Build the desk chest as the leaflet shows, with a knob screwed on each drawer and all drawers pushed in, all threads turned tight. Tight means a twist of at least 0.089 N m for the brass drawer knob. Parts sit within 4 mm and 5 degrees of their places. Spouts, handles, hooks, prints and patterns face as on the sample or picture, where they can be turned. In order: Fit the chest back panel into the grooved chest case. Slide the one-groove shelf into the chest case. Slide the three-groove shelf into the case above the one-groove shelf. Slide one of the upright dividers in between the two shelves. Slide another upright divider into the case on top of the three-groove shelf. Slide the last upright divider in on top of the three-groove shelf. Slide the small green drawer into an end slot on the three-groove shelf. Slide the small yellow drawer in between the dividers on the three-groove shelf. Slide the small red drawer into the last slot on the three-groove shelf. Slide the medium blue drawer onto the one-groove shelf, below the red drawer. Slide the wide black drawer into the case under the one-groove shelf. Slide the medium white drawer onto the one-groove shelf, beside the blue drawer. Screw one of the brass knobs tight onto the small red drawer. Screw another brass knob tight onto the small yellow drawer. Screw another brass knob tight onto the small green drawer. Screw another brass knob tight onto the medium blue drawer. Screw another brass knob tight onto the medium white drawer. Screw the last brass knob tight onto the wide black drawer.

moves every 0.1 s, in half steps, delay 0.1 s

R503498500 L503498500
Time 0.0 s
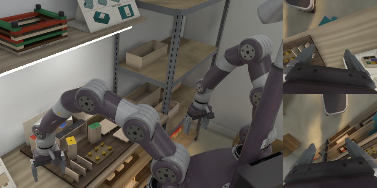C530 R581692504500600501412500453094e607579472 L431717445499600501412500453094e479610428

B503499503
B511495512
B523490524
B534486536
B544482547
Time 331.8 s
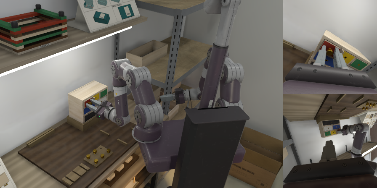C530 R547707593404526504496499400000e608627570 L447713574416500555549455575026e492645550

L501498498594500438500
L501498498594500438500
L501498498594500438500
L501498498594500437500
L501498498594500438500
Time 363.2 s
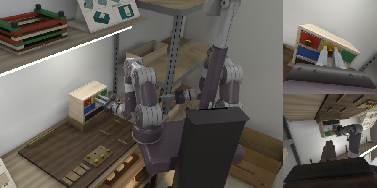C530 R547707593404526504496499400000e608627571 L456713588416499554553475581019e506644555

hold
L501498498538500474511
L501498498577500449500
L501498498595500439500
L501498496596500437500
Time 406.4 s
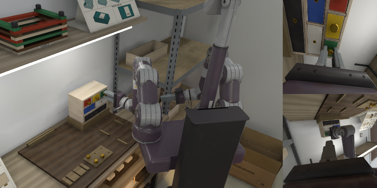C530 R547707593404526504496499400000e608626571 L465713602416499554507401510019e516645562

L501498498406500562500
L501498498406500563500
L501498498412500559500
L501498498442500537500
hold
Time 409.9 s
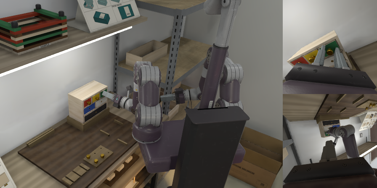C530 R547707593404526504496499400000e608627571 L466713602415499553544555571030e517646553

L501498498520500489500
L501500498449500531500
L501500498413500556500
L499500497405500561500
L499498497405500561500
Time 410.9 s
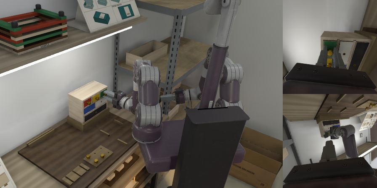C530 R548707593404526504496499400000e608627571 L465713602416500554487597481019e517646556

L501498498406500562500
L501498498406500562500
L501498498406500562500
L501496498406500562500
L501498498404500561500
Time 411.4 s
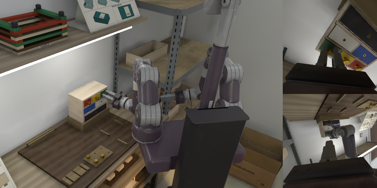C530 R547707593404526504496499400000e608627571 L465713602416499554449533421019e517645558

L501496498406498562500
L501496498406500562500
L501496498406500562500
L501496498406500562500
L501498498406500563500
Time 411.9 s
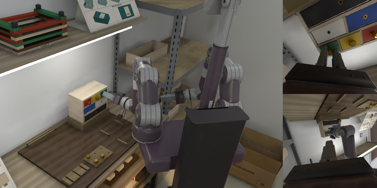C530 R547707593404526504496499400000e608627571 L465713602416500554458437434019e516645560

L501498498406500563500
L501498498406500562500
L501498498404500561500
L501498498404500561500
L501498498406500562500
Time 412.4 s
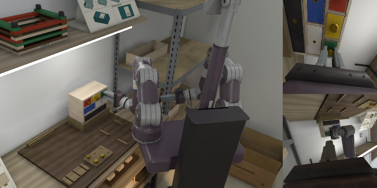C530 R547707593404526504496499400000e608627571 L465713602416500554507401511019e516645562

L501498498406500562500
L501498498406500562500
L501498496412500557500
L501498496444500538500
L501498498477500514500
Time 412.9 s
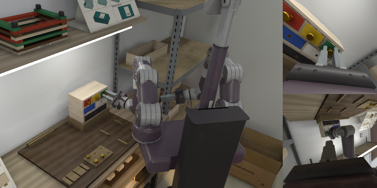C530 R547707593404526504496499400000e608627571 L465713602415499553548454575019e516644563

hold
hold
L501498498540500475511
L501498498578500451500
L501498498593500440500
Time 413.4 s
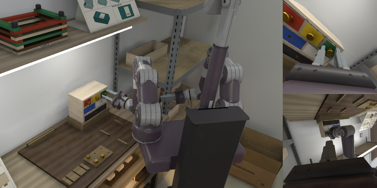C530 R547707593404526504496499400000e608627571 L465713602415499553543440567030e516644563

L501498498593500440500
L501498498595500439500
L501498498595500439500
Re501500498 L501500498594500438500e497500501
L501498498594500438500
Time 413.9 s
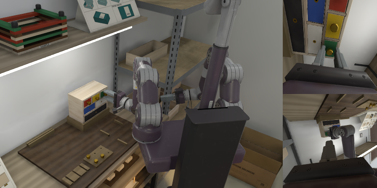C530 R547707593404526504496499400000e608627571 L466713602415499553496400492030e516645562

L499498497595500439500
L499498497595500439500
L501498498595500439500
L501498498594500438500
L501498498594500438500
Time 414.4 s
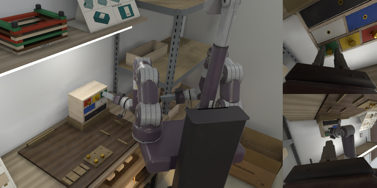C530 R547707593404526504496499400000e608627571 L465713602415499553453454425030e516645561

L501498498595500439500
L501498498595500439500
L501498498593500440500
L501498498595500439500
L501498498595500439500
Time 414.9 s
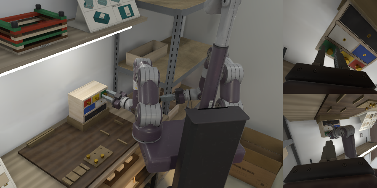C530 R547707593404526504496499400000e608627571 L465713602415500553454551427030e517645559

L501498498593500440500
L501498498595500439500
L501498498595500439500
L501498498595500439500
L499498497595500439500
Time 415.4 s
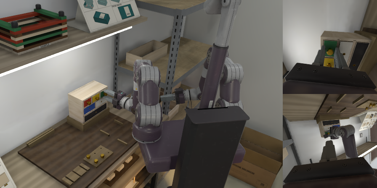C530 R547707593404526504496499400000e608627571 L466713602415500553498600498030e517646556

L499500497595500439500
L501498498595500441500
L501498498593500440500
L501498498594500438500
L501498498582500447486
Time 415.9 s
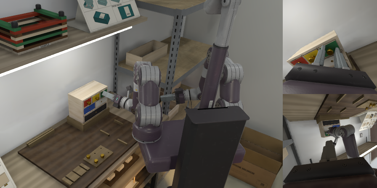C530 R547707593404526504496499400000e608627571 L465713602415499553545555571030e517647553

L501498498520500489500
L501498498451500532500
L501498498412500557500
L501498498406500562500
L501498498405500561500
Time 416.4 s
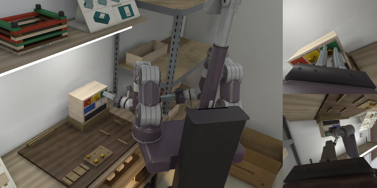C530 R547707593404526504496499400000e608627571 L465713602415499553538570560019e517646553

L501498498405500561500
L501498496405500561500
L499498497405500561500
L501498498405500561500
L501498498406500562500
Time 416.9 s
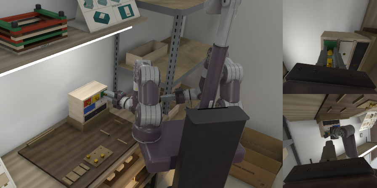C530 R547707593404526504496499400000e608627571 L465713602415500553488597481019e517646556

L501498498406500562500
L499498497407500560500
L501498498405500561500
L501498498405500561500
L501498498406500562500
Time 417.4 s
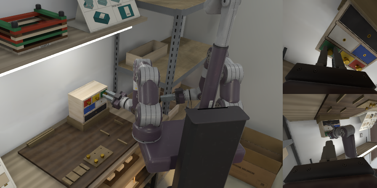C530 R547707593404526504496499400000e608627571 L465713602416499554449532420019e517645558

L501498498406500562500
L501498496406500562500
L501498498406500562500
L499496497406500562500
L499498497406498562500
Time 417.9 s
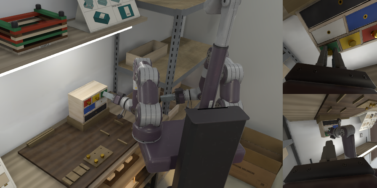C530 R547707593404526504496499400000e608627571 L465713602416499554459437435019e516645560

L501498498406498562500
L501498498406500562500
L501498498405500561500
L501498498405500561500
L501498498405500561500
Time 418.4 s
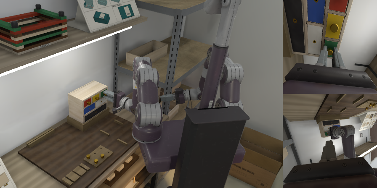C530 R547707593404526504496499400000e608627571 L465713602416500554507401510019e516645562

L501498498406500562500
L501498498406500562500
L501498498412500557500
L501498498445500536500
L501498498480500513500
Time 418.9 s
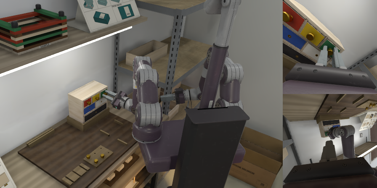C530 R547707593404526504496499400000e608627571 L465713602415499553547454575019e516644563

hold
L501498496500502500500
hold
L501498498500500500500
hold
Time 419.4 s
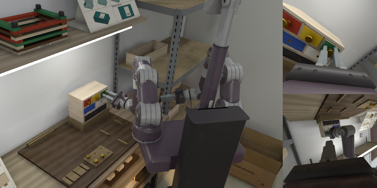C530 R547707593404526504496499400000e608627571 L466713602416500554549458576019e516644563

hold
L501498498538500476511
L499498497576500451500
L499498497593500440500
L501498498595500439500
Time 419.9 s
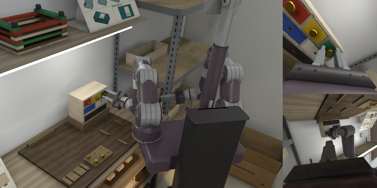C530 R547707593404526504496499400000e608627571 L465713602416500554536426556030e516644563

L501498498595500439500
L501498498594500438500
Re501500498 L501498498594500438500e499498502
L501496498596500437500
L501498498594500438500
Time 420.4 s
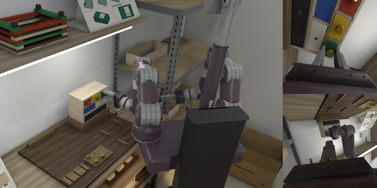C530 R547707593404526504496499400000e608627570 L465713602416499554486404476030e516645562

L501500498594500438500
L501498498594500438500
L501498498595500439500
L499498497594500438500
L499498497594500438500
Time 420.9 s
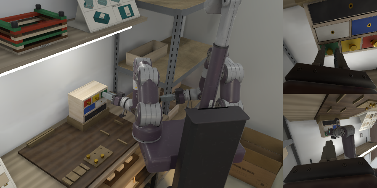C530 R547707593404526504496499400000e608627570 L466713602416499554448473419030e516645560

L501498498595500439500
L501498498595500439500
L501498498595500439500
L501498498594500438500
L501498498594500438500
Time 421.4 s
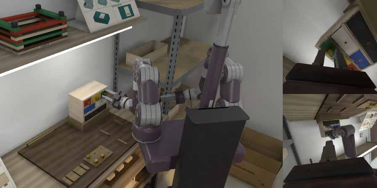C530 R547707593404526504496499400000e608627570 L465713602416499554460568438030e517645558

L501498498594500438500
L501498498595500439500
L501498498595500439500
L501498498595500439500
L501498498594500438500
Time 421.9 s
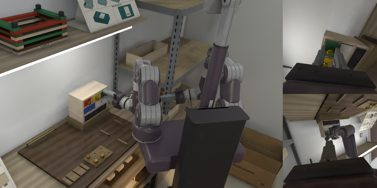C530 R547707593404526504496499400000e608627570 L465713602416499554509598516030e517646556

L501498498595500439500
L501498498595500441500
L501498498593500440500
L501498498582500447486
L499498497520500487500
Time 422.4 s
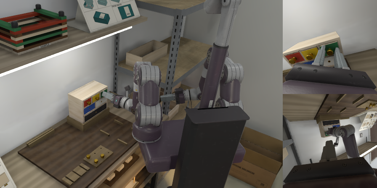C530 R547707593404526504496499400000e608627570 L466713602416499554550538578030e517647553

L501498498450500534500
L501498498412500557500
L501498498405500561500
L499498497405500561500
L501498498406500562500
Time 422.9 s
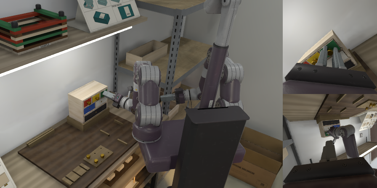C530 R547707593404526504496499400000e608627570 L465713602416499554529584546019e517646554

L501498496406500562500
L501498496407500560500
L501498498405500561500
L499498497406500562500
L499498497406500562500
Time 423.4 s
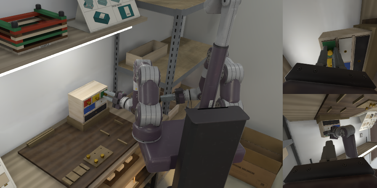C530 R547707593404526504496499400000e608627570 L466713602416500554477591465019e517645556

L501498498406498562500
L501498498406498562500
L501498498406500562500
L501496498405500561500
L501496498405500561500
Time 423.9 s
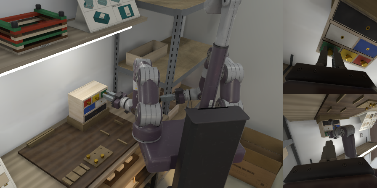C530 R547707593404526504496499400000e608627570 L465713602416499554446513417019e517645559

L501496498406500562500
L501498498406500562500
L501498498406500563500
L501498498406500563500
L501498496406500562500
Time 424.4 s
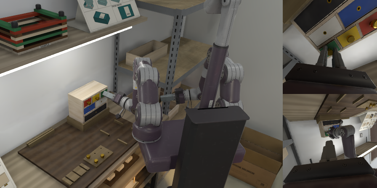C530 R547707593404526504496499400000e608627570 L465713602416499554466422446019e516645561

L501498498406500562500
L501498498406500562500
L501496498404500561500
L501498498406500562500
L501498498406500562500
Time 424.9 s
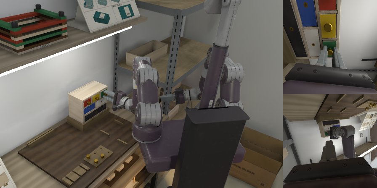C530 R547707593404526504496499400000e608627570 L465713602416500554517405527019e516644562

L501498498406500562500
L501498498412500557500
L501498498444500538500
L501498498480500513500
hold
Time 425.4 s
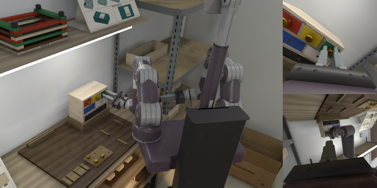C530 R547707593404526504496499400000e608627570 L465713602415499553549458576019e516644563

hold
L501498498538500476511
L501498498575500453500
L501498498595500439500
L501498498596500437500
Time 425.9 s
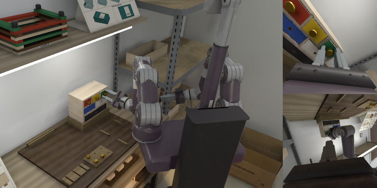C530 R547707593404526504496499400000e608627570 L466713602416499554536426556030e516644563

L501498498595500439500
L501498498595500439500
L500498496594500438500
L499498497594500438500
L501498498594500438500
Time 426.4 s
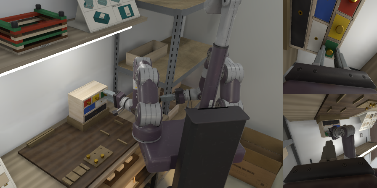C530 R547707593404526504496499400000e608627570 L465713602416499554485404476030e516645561

L501498498594500438500
L501498498595500439500
L501498498595500439500
L501498498594500438500
L501498498595500439500
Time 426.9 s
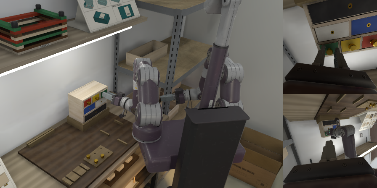C530 R547707593404526504496499400000e608627570 L466713602416499554448473419030e517645559

L501498498593500440500
L501498498595500439500
L501498498596500437500
L501498498595500439500
L501498498593500440500
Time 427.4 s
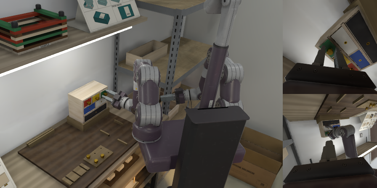C530 R547707593404526504496499400000e608627570 L466713602415499553460568438030e517645557

L501498498595500439500
L501498498595500439500
L501500498595500439500
L501498498595502439500
L501498498594500438500
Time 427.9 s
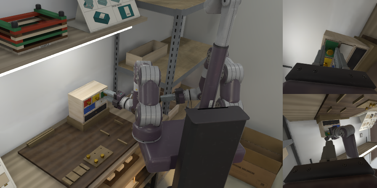C530 R547707593404526504496499400000e608627570 L466713602415499553509598516030e517646554

L501498498595500439500
L501498496595500441500
L501498498595500439500
L501498498582500447486
L499498497520500487500
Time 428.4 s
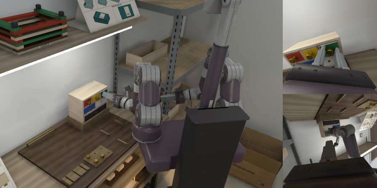C530 R547707593404526504496499400000e608627570 L466713602416499554550537579028e518647551

L499498497451500532500
L501498498416500555500
L501498498407500560500
L501498498410500559500
L501498498410500559500
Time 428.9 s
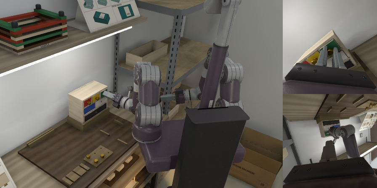C530 R547707593404526504496499400000e608627570 L466713602416499553530582549019e518647552

L501498498410500559500
L501498498407500560500
L499498497407500560500
L499498497408500558500
L501498498410500559500
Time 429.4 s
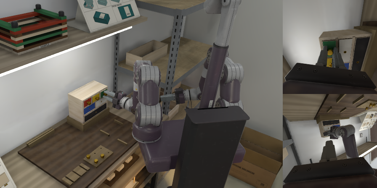C530 R547707593404526504496499400000e608627570 L466713602416499554480593470019e517646555

L501498498410500559500
L501498498410500559500
L499498497413500556500
L501498498445500536500
hold
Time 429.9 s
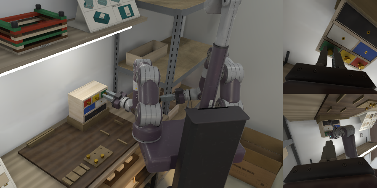C530 R547707593404526504496499400000e608627570 L465713602416500554448527419019e517645557

hold
L501496498500500500500
hold
hold
L499498497470500522500
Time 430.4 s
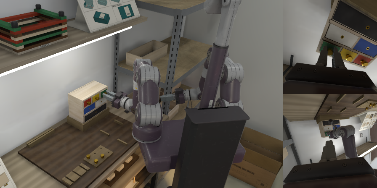C530 R547707593404526504496499400000e608627570 L466713602416500554448522418019e517645557

L499498497438500542500
L501498498422500550500
L501498498422500550500
L501498498421500552500
L501496498421500552500
